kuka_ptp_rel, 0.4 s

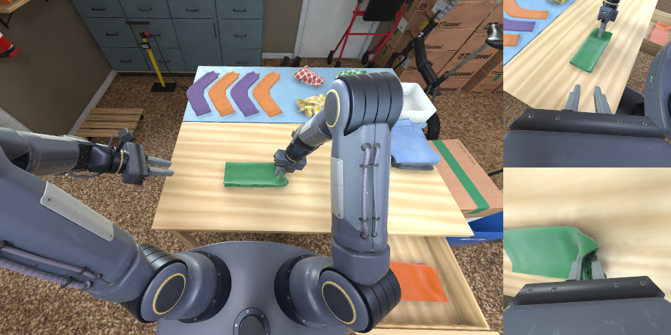R joints -25 53 -29 102 33 35 -21, 468 -100 829, -1 26 -97, 0 -97 -26, 13. L joints -21 11 -63 120 43 64 -133, 363 271 1009, 30 -64 -71, -91 -42 0, 25. Torso joints 528. Base. Camera 43 3 1528, 54 2 -84, 3 -100 0

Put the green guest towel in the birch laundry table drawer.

R: PTP_REL {A1 -6.67, A2 -6.40, A3 -4.06, A4 0.27, A5 -3.87, A6 6.28, A7 6.18}
R: GRIP(7.3)
